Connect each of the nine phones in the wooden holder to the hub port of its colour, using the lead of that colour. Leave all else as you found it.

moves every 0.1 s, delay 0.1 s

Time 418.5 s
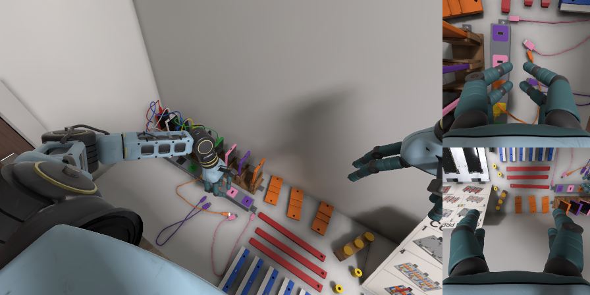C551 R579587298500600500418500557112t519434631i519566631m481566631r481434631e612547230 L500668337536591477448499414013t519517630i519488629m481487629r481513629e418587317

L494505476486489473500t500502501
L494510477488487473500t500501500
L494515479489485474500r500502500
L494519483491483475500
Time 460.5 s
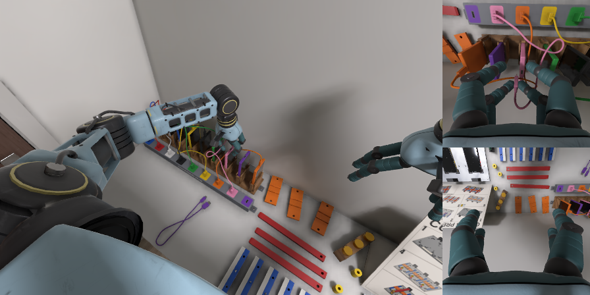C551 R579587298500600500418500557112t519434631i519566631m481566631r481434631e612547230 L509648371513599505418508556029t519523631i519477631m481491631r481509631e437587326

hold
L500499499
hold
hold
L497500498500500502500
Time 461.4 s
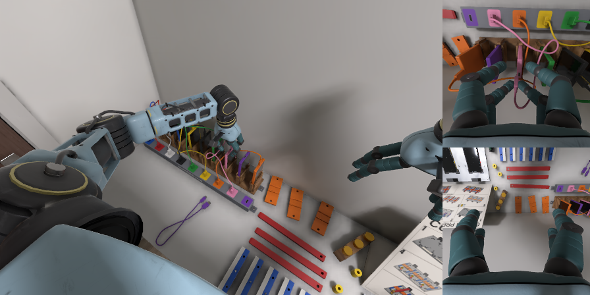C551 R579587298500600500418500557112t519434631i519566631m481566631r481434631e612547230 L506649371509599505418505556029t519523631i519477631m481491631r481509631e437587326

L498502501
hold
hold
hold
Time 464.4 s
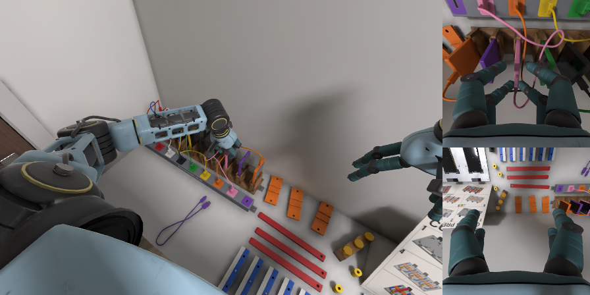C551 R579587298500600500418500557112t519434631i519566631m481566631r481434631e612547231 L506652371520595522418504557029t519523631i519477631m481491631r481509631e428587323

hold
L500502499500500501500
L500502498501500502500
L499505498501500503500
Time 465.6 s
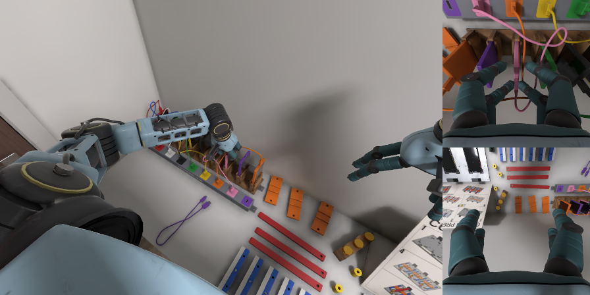C551 R579587298500600500418500557112t519434631i519566631m481566631r481434631e612547231 L506654371517595524418500557029t519523631i519477631m481491631r481509630e430588323

L499498499
L499497499
L499498499
hold
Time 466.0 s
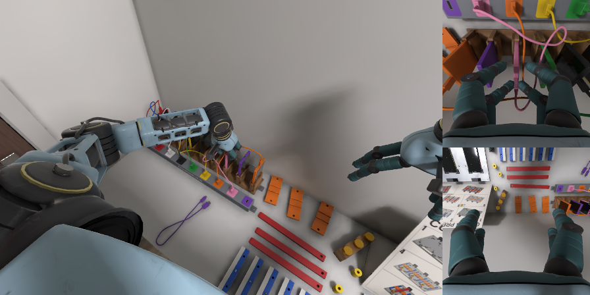C551 R579587298500600500418500557112t519434631i519566631m481566631r481434631e612547230 L506654371517596523418501557029t519523631i519477631m481491631r481510631e430588323

hold
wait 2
Lm500504498r500496498
Lm500495499r500505499
hold
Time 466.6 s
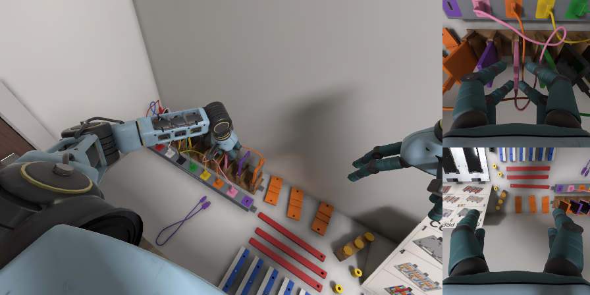C551 R579587298500600500418500557112t519434631i519566631m481566631r481434631e612547230 L506654371517596523418501557029t519523631i519477631m481490631r481510631e430588323

Lm500495499r500505499
Lm500493500r500507500
Lm500493501r500507501
Lm500495501r500505501
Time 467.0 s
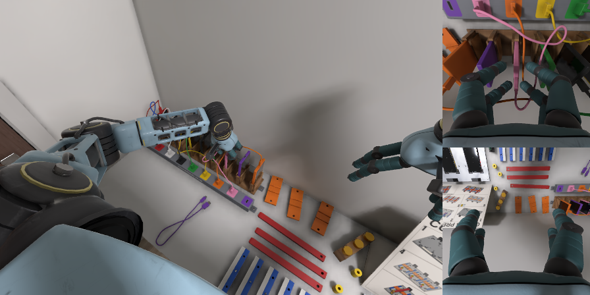C551 R579587298500600500418500557112t519434631i519566631m481566631r481434631e612547230 L506653371517596523418501557029t519523631i519477631m481484630r481517630e430588323

Lr500502501
hold
hold
L499489497t500499500i500504499m500503499r500497499
L499478496499500500500t500492498i500514496m500513496r500488496
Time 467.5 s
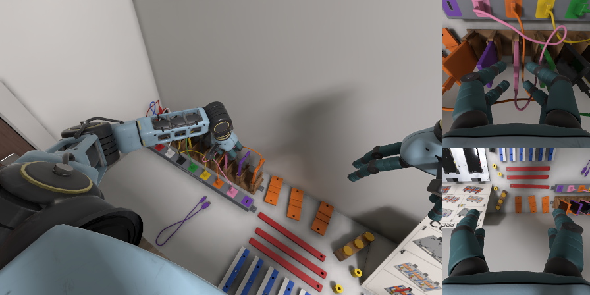C551 R579587298500600500418500557112t519434631i519566631m481566631r481434631e612547230 L506653371517596523418500557029t519523631i519477631m481481631r481520631e429588323

L498464493496498501500t500498500i500505499m500504499r500496499
L498455490494493501500t500491497i500514495m500513495r500487495
L498451486491484501500t500501501i500496502m500493502r500506502
L499453481488477501500
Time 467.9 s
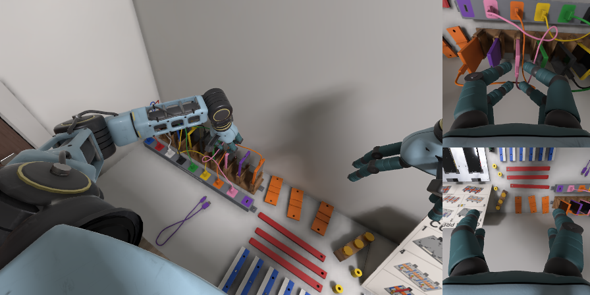C551 R579587298500600500418500557112t519434631i519566631m481566631r481434631e612547230 L505639368514597518414503550011t519516629i519489628m481490628r481510628e428584325

L499463474487472500500m500491503
L498475466486470498500
L497490456485469497500e491500496
L495501450485469495500
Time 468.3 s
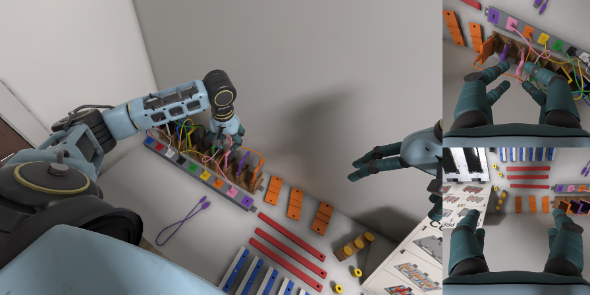C551 R579587298500600500418500557112t519434631i519566631m481566631r481434631e612547230 L504629357512599507402511516021t519519631i519482631m481482631r481519631e427583325

L494510450485469495500
L493516454485469495500
L493520462485470495500
L493521470486470494500
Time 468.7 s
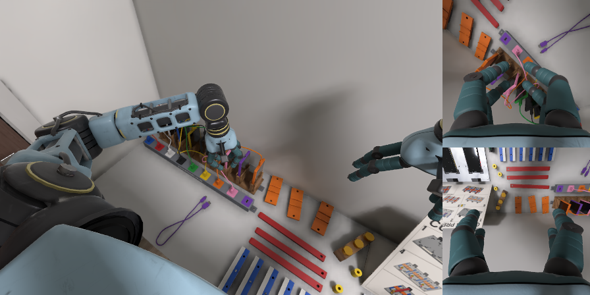C551 R579587298500600500418500557112t519434631i519566631m481566631r481434631e612547230 L503634341518598495404516476021t519519631i519481631m481482631r481519631e420583321

L492522478486470494500
L491523483486470493500
L491523487487470492500
L491524489488470491500
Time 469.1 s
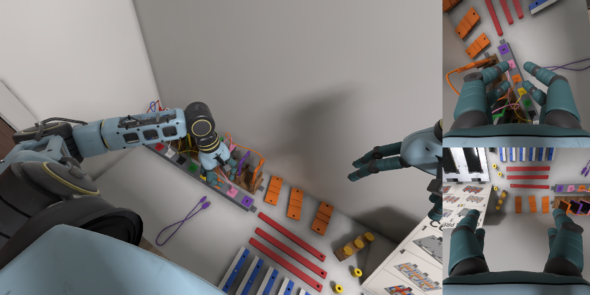C551 R579587298500600500418500557112t519434631i519566631m481566631r481434631e612547230 L500642334529595487421516441021t519519631i519481631m481481631r481519631e412582315

L490524491489470491500
L489524493490470490500
L489524495491470489500
L488525495492470488500
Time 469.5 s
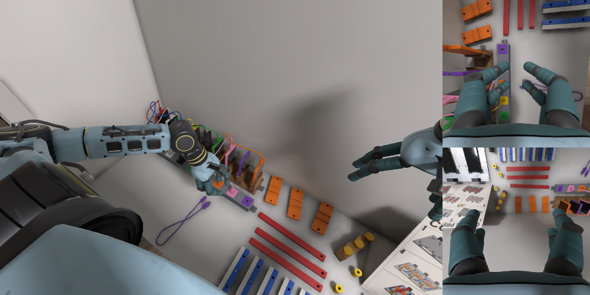C551 R579587298500600500418500557112t519434631i519566631m481566631r481434631e612547230 L497651332545589489451514414021t519519631i519481631m481481631r481519631e405577311

L488524496493470487500
L487525496494470486500
L487525496495470485500
L487525496497470485500
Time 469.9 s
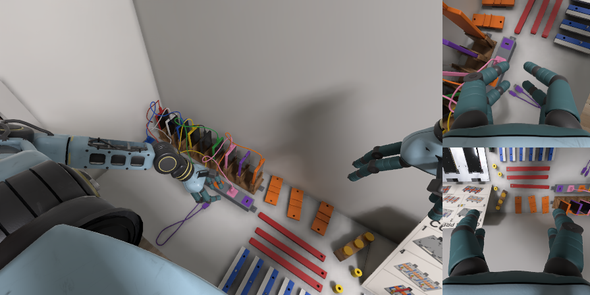C551 R579587298500600500418500557112t519434631i519566631m481566631r481434631e612547230 L493660331561579501488511401021t519519631i519481631m481481631r481519631e400573307

L488525495498471484500
L488525494500471484500
L487525495501471483500
L484527496503470484500
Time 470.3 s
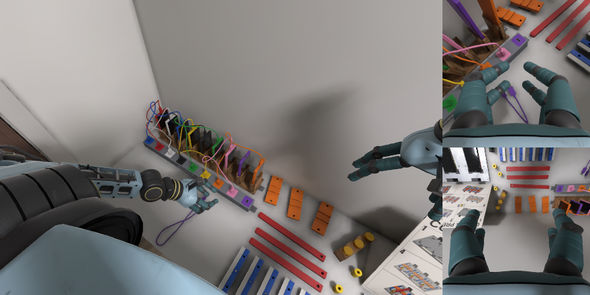C551 R579587298500600500418500557112t519434631i519566631m481566631r481434631e612547230 L489668330571566524525507404021t519519631i519481631m481481631r481519631e396583292

L484528498504471483500
L485528498506472482500
L488525500507476483500
L491522501507481485500
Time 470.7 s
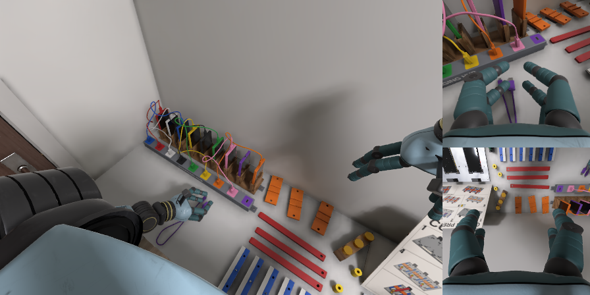C551 R579587298500600500418500558112t519434631i519566631m481566631r481434631e612547231 L483678331571549551557503418021t519519631i519481631m481481631r481519631e400596274

L494517502506487488500
L495512501504491491500
L497506500503495495500
L499502499501497498500
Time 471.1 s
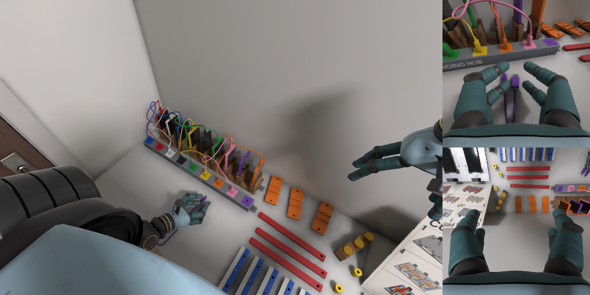C551 R579587298500600500418500557112t519434631i519566631m481566631r481434631e612547231 L481682332569537563568499426021t519519631i519481631m481481631r481519631e405601271

hold
hold
hold
L501501501500501500500t500498500i500504499m500503500r500497500
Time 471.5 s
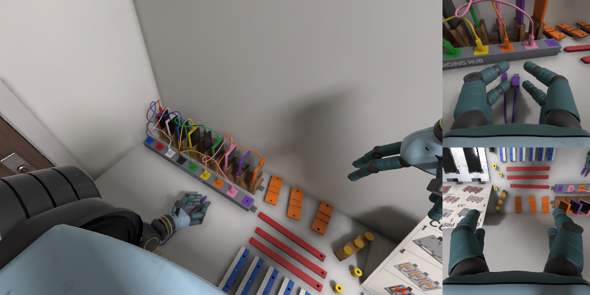C551 R579587298500600500418500557112t519434631i519566631m481566631r481434631e612547231 L481682332568536563568499427021t519519631i519481631m481481631r481519631e406602271

L503502503t500495499i500509497m500508498r500492498
L504503505501502501500t500498500i500504499m500503499r500497499
L505505506501502501500t500501501i500498501m500498501r500501501
L505507504m500496501r500504501
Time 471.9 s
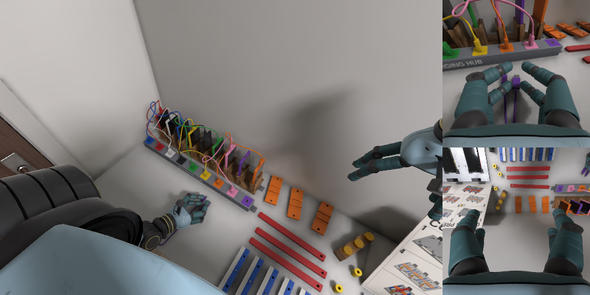C551 R579587298500600500418500557112t519434631i519566631m481566631r481434631e612547231 L483684334569536562567500426014t519516631i519486630m481485630r481515630e407603273

L506509501500502500500i500496501r500503501
L506508497
L505506494
L503504494
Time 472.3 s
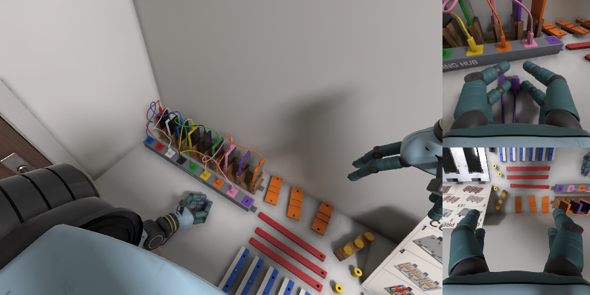C551 R579587298500600500418500557112t519434631i519566631m481566631r481434631e612547231 L485687333570536561566500425019t519518632i519482631m481483631r481517631e409605275

L503501496
L502501497
L500501498
hold
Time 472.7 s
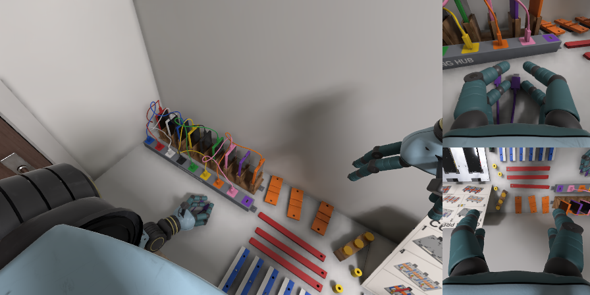C551 R579587298500600500418500557112t519434631i519566631m481566631r481434631e612547231 L485687333570536561566500425019t519518632i519482631m481482631r481517631e410605274

hold
hold
hold
Lt500503499m500502500r500498500
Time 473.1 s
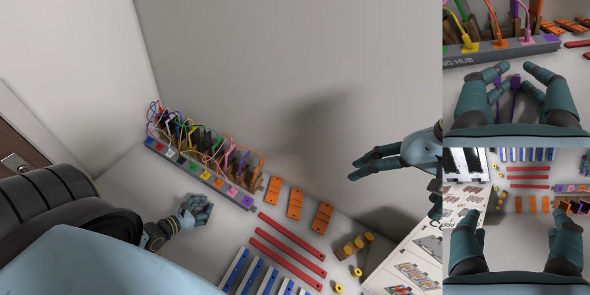C551 R579587298500600500418500557112t519434631i519566631m481566631r481434631e612547231 L485687333570536561566500425019t519518632i519482631m481482631r481518631e410605274

Lt500510499m500513495r500491498
Lr500488496
Lt500507500m500513495
Lm500512495
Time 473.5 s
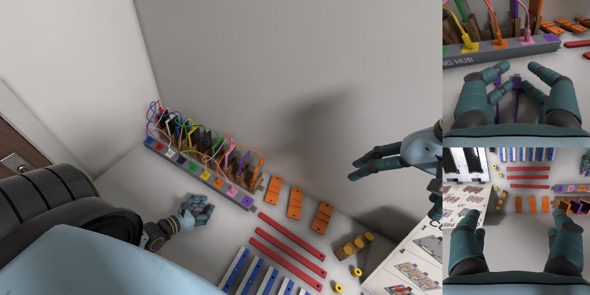C551 R579587298500600500418500557112t519434631i519566631m481566631r481434631e612547231 L485687333570536561566500425029t519527631i519482631m481487629r481516631e410605274

hold
hold
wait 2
L499497501498503504500
L498494502495506508500
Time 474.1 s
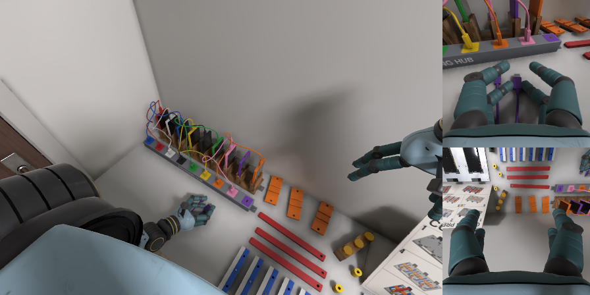C551 R579587298500600500418500557112t519434631i519566631m481566631r481434631e612547231 L485687333570536561565500424029t519528631i519482631m481488629r481516631e409605274

L497489504492510513500
L497485505490514518500
L499483506489517522500
L502483506489519524500
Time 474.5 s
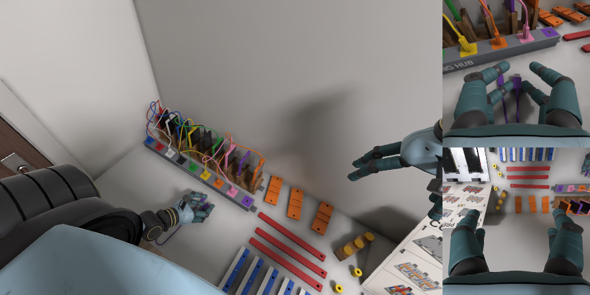C551 R579587298500600500418500557112t519434631i519566631m481566631r481434631e612547231 L484684334569554547555502416029t519528631i519482631m481488629r481516631e402597279

L505484507489520525500
L506485507490520526500
L508486507492520527500
L509487505494520527500
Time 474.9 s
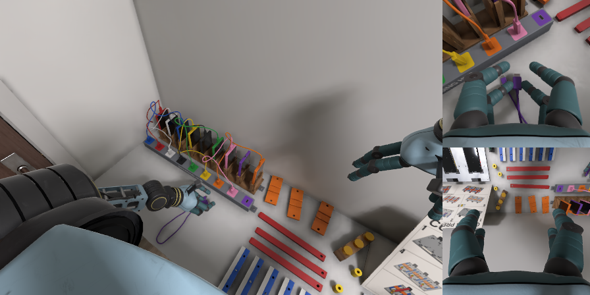C551 R579587298500600500418500557112t519434631i519566631m481566631r481434631e612547231 L486679336557579523532505405029t519528631i519482631m481488629r481516631e402592291

L513488502496521527500
L517490498497521527500
L522492494498521527500
L527494490499521527500
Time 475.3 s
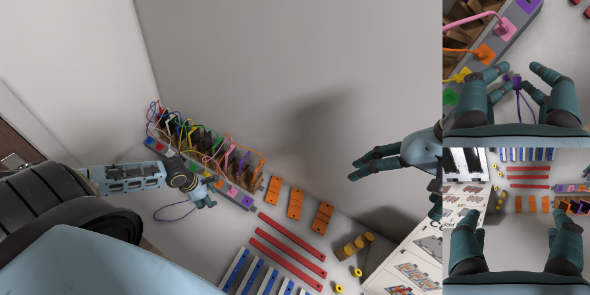C551 R579587298500600500418500557112t519434631i519566631m481566631r481434631e612547230 L490676336532594507505506400030t519528631i519482631m481488629r481516631e411596301

L532495486501522527500
L536496483502523527500
L541497482504523526500
L545498483505522525500
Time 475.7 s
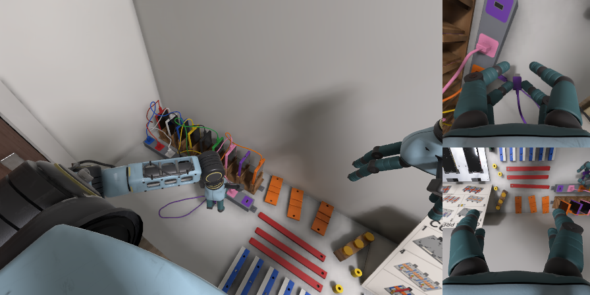C551 R579587298500600500418500557112t519434631i519566631m481566631r481434631e612547230 L500675331501600504476504403030t519528631i519482631m481488629r481516631e431605307

L552498488506521524500
L557499494506519522500
L553501502505514516500
L543503510504510511500
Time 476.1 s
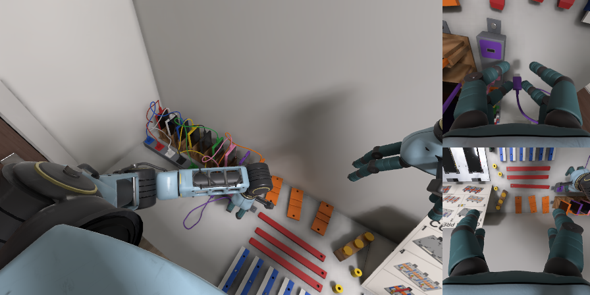C551 R579587298500600500418500557112t519434631i519566631m481566631r481434631e612547230 L518675328475596513452500412030t519528631i519482631m481488629r481516631e461608308

L529505513503506505500
L518506513502503502500
L508504509
hold
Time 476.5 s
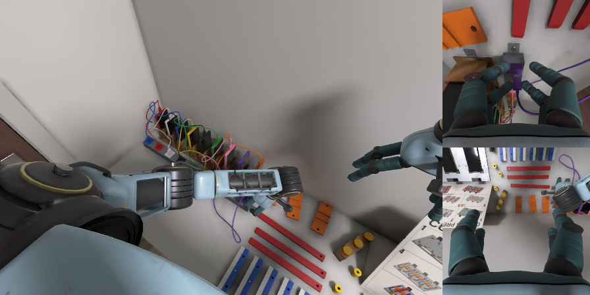C551 R579587298500600500418500557112t519434631i519566631m481566631r481434631e612547230 L528677333468593518446498416030t519528631i519482631m481488629r481516631e473606308

hold
L499500499
hold
hold
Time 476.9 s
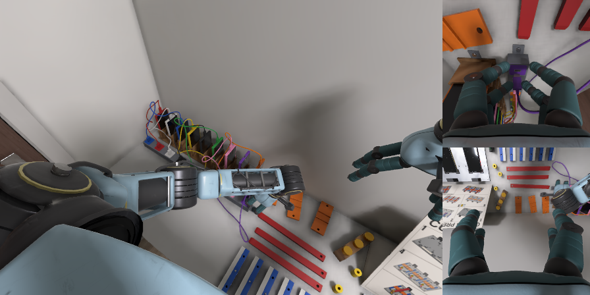C551 R579587298500600500418500557112t519434631i519566631m481566631r481434631e612547230 L529677333469593519446499416030t519528631i519482631m481488629r481516631e474606308

hold
L499500500
L498500500
hold
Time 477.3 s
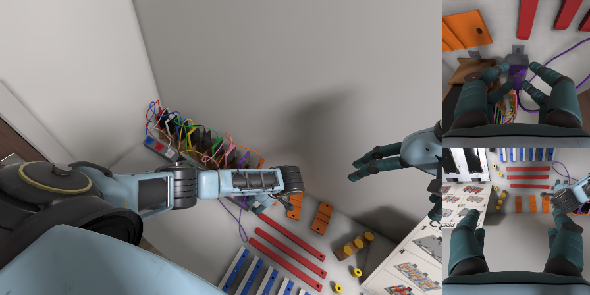C551 R579587298500600500418500557112t519434631i519566631m481566631r481434631e612547230 L529678334469593519446499416030t519528631i519482631m481488629r481516631e474606308

hold
hold
hold
L501501498499499500500
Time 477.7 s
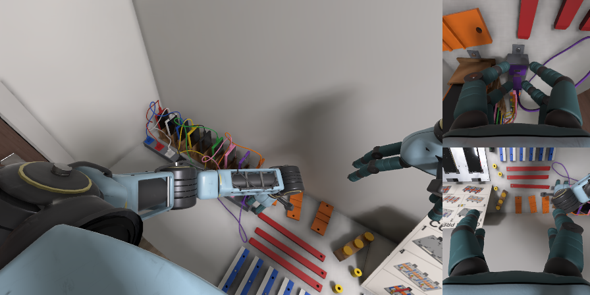C551 R579587298500600500418500557112t519434631i519566631m481566631r481434631e612547230 L529678334469593519446499416030t519528631i519482631m481488629r481516631e473606308

L502502497497498500500
L502503497
L500502499
L498502500
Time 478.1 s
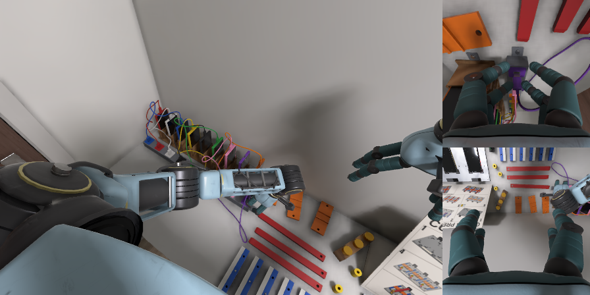C551 R579587298500600500418500557112t519434631i519566631m481566631r481434631e612547230 L529679333468593516448497415030t519528631i519482631m481488629r481516631e475605307

hold
hold
hold
hold
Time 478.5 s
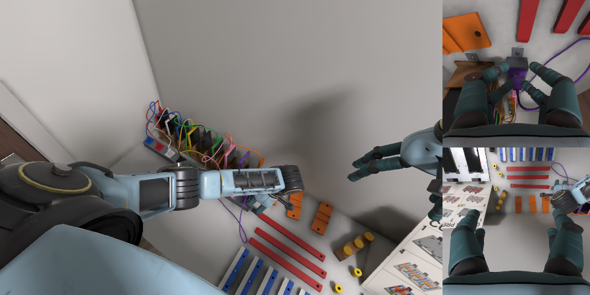C551 R579587298500600500418500557112t519434631i519566631m481566631r481434631e612547230 L529679333468594516448497415030t519528631i519482631m481488629r481516631e475605307

L498500500
L497501500
L497502500
L497502500
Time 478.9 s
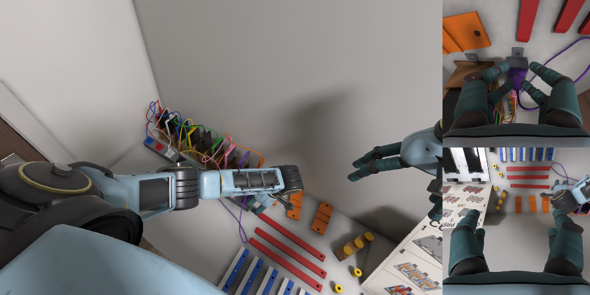C551 R579587298500600500418500557112t519434631i519566631m481566631r481434631e612547230 L529679333468594516448496415030t519528631i519482631m481488629r481516631e474606307

L498502500499500498500
L498503500498499496500
L499503499498499495500
L499503499498500495500
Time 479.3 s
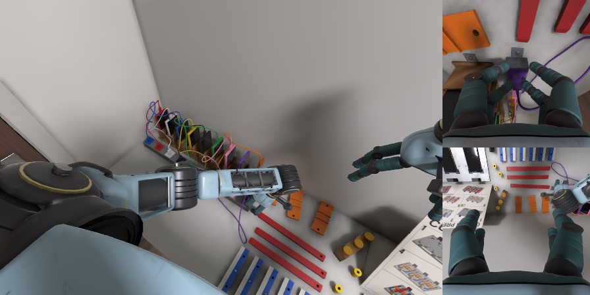C551 R579587298500600500418500557112t519434631i519566631m481566631r481434631e612547230 L528680333471595514448497415030t519528631i519482631m481488629r481516631e473606307

hold
hold
L498501500500500499500
hold
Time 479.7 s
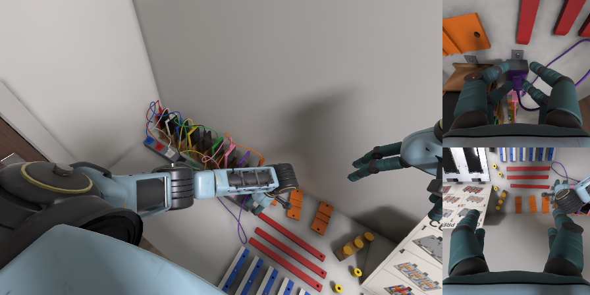C551 R579587298500600500418500557112t519434631i519566631m481566631r481434631e612547231 L529681334474596513448497415030t519528631i519482631m481489628r481517631e471606308

hold
L499502499499500499500
L498504500496500493500
L497506500493500487500e478502506
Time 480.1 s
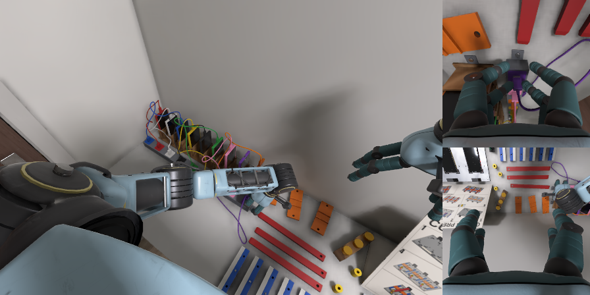C551 R579587298500600500418500557112t519434631i519566631m481566631r481434631e612547231 L529681334475596513448498415030t519528631i519482631m481489628r481517631e470607308

L495507501492499484500
L495506501492499484500
L496506501494500489500
hold
